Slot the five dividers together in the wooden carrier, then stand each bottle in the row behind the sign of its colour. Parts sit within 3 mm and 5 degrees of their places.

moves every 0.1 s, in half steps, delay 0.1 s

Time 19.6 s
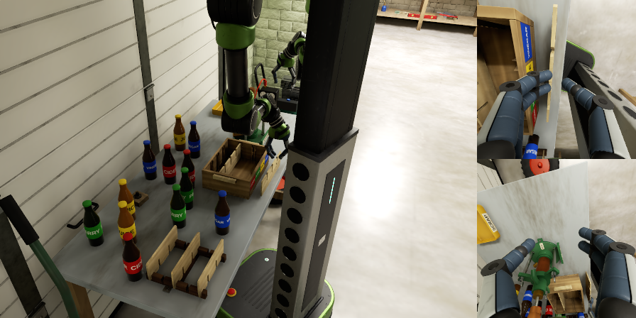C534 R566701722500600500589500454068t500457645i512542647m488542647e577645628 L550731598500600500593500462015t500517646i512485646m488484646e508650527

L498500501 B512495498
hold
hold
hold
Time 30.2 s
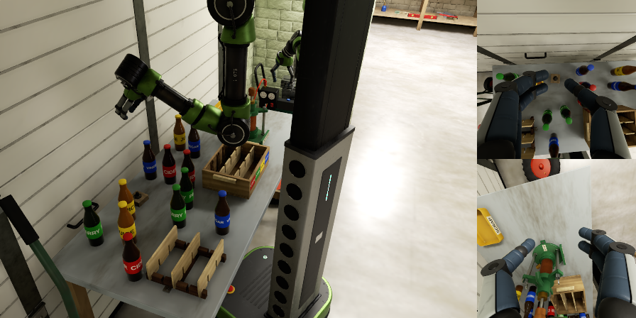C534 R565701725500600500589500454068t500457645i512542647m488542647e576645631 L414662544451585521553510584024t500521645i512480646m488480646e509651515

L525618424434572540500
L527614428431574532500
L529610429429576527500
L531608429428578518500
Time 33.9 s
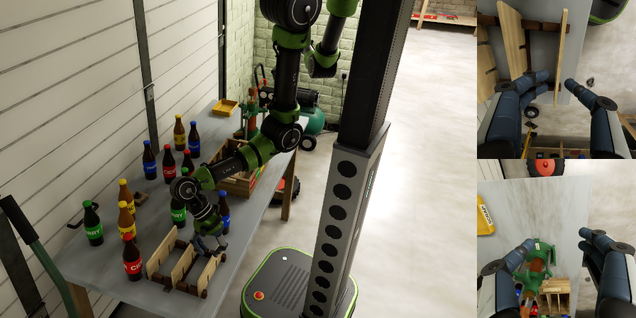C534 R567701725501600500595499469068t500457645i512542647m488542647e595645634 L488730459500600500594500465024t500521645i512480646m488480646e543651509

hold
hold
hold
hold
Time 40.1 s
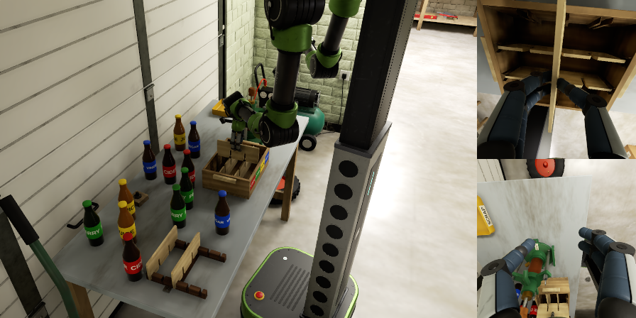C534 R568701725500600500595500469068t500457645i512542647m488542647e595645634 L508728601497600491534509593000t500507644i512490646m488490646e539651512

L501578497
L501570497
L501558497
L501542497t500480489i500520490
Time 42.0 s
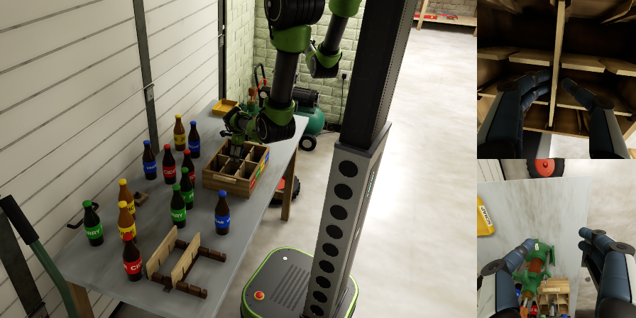C534 R568701725500600500595500469068t500457645i512542647m488542647e595645634 L508739601497600492534509593022t500520645i512481646m488481646e537651515

L486420480500496500500i500499500m500499500
L475422467500490500500
L460426449500484500500
L445432433500478500500t500500501
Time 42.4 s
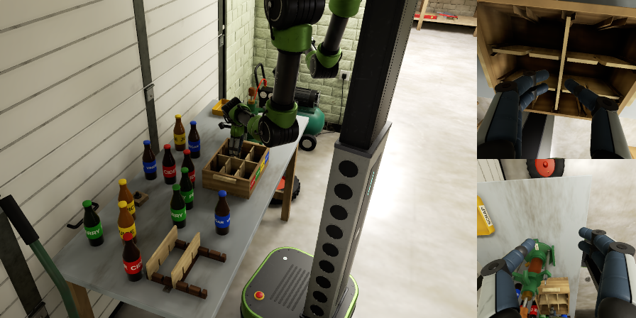C534 R568701725500600500595500469068t500457645i512542647m488542647e595645634 L506727598497600492532509594024t500521645i512480646m488480646e540651509

L432436414500472500500
L422440399502466499500
L414444383502458499500
L411448369503454501500
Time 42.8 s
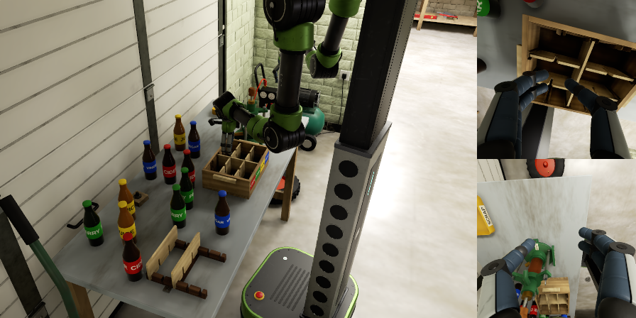C534 R568701725500600500595500469068t500457645i512542647m488542647e595645634 L495717586499600493517508598025t500521646i512480646m488480646e545651502

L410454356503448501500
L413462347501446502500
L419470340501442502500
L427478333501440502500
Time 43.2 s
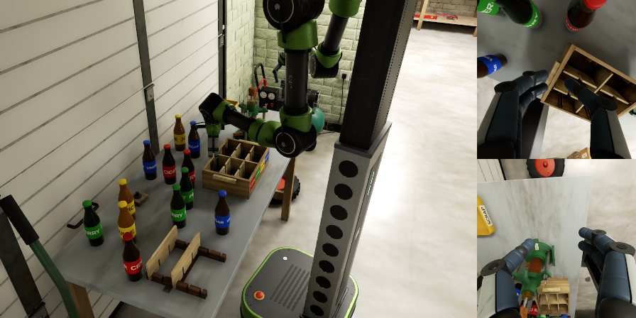C534 R568701725500600500595500469068t500457645i512542647m488542647e595645634 L481710564501600494490506599025t500521646i512480646m488480646e553650499

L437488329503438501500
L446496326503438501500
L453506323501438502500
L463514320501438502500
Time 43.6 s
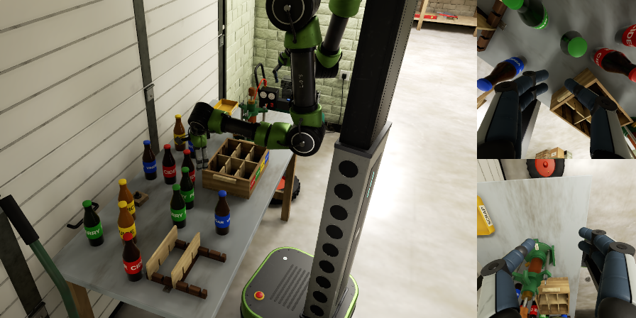C534 R568701725500600500595500469068t500457645i512542647m488542647e595645634 L471708539502600497459504591025t500521646i512480646m488480646e561649503

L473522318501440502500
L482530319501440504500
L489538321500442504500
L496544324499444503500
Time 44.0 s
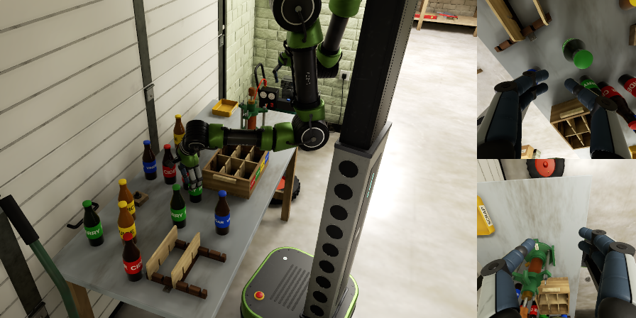C534 R568701725500600500595500469068t500457645i512542647m488542647e595645634 L466711511502600499432502573025t500521646i512480646m488480646e562649511

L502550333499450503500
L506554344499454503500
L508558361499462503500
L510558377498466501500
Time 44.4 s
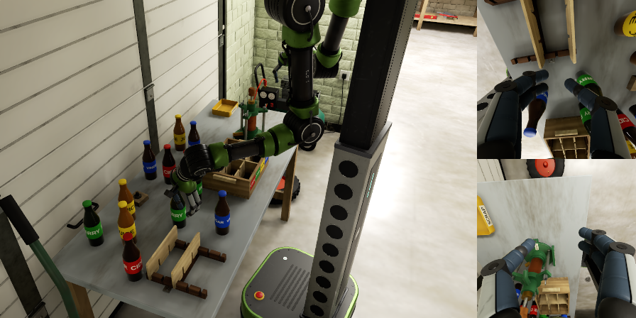C534 R568701725500600500595500469068t500457645i512542647m488542647e595645634 L466719486501600501415500552025t500521646i512480646m488480646e556650515

L509560398498472501500
L508560418498478501500
L506558442498484501500
L504552460498488501500
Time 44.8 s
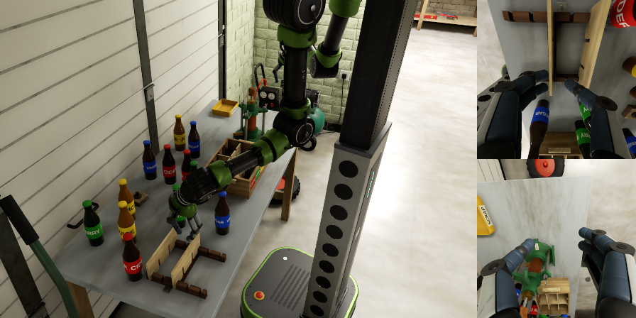C534 R568701725500600500595500469068t500457645i512542647m488542647e595645634 L467728471500600501408500539025t500521646i512480646m488480646e549651514

L504536477
L502520489
L500508496500498500500
hold
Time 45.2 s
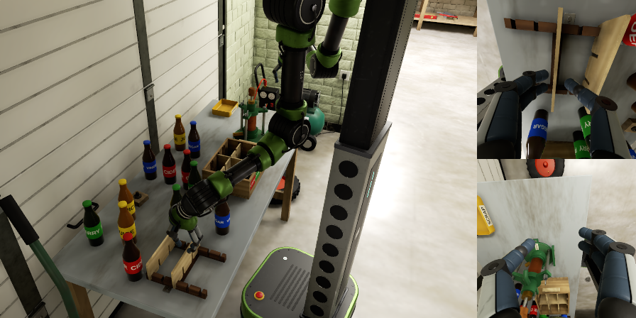C534 R568701725500600500595500469068t500457645i512542647m488542647e595645634 L467733467500600500407500536025t500521646i512480646m488480646e547651513

hold
hold
L503530497t500495500i500504500m500504500
L505560496501498502500t500494500m500505500
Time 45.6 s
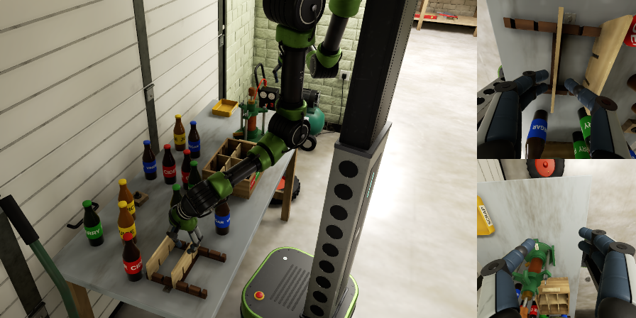C534 R568701725500600500595500469068t500457645i512542647m488542647e595645634 L467734467500600500406500535023t500521646i512480646m488480646e547651512

L505568496t500494500i500504500
L505554496t500494500i500504500m500505500
L503530497t500494500i500504500m500505500
Lt500494500i500504500m500505500
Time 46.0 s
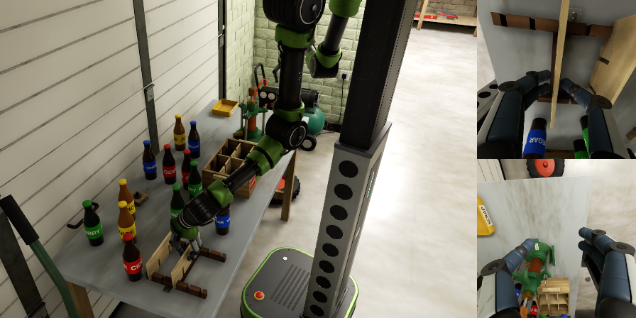C534 R568701725500600500595500469068t500457645i512542647m488542647e595645634 L468743467499600500406499534010t500513646i512485646m488486647e545651510

L502506499t500494500i500504500m500505500
Lt500494500i500504500m500505500
Lt500499500i500505500m500501500
L502498499t500498499i500501500m500501499
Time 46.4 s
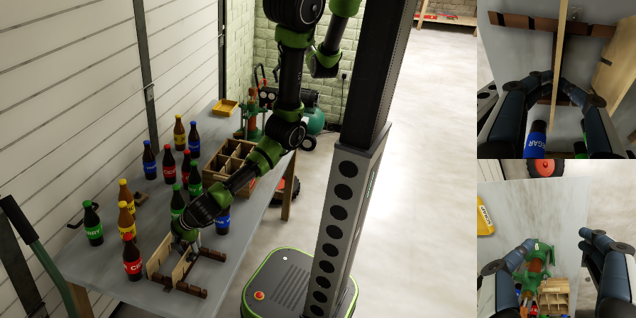C534 R568701725500600500595500469068t500457645i512542647m488542647e595645634 L468744467499600500406499534003t500509647i512488647m488489647e545651510

L502484499t500489494i500507497m500509496
L502460499t500479489i500513494m500516493
L499422498500506500500t500473484i500519490m500521490
L500386500499514498500t500475485m500521490
